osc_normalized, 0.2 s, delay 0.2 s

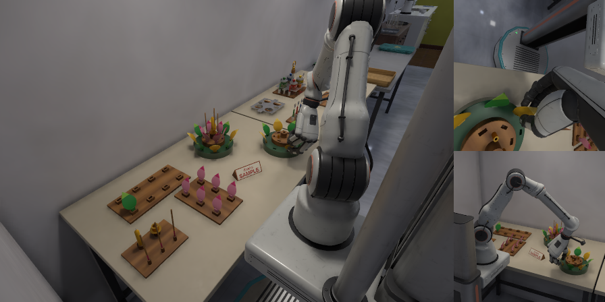R 346 -388 79, 55 1 -84, -70 56 -45, 13, tips 21 49 176, 34 84 178, 9 84 178, -14 57 85, -31 57 77. Base. Camera -41 508 698, 53 -62 -57, -76 -65 -1

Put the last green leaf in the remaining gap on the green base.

[-0.057, 0.058, 0.100, 0.000, 0.000, 0.000, 0.80, 0.000, 0.000, 0.000, 0.000, 0.000, 0.000, 0.000, 0.000, 0.000, 0.001, -0.001, 0.020, 0.004, -0.002, 0.013, 0.000, 0.000, 0.000]
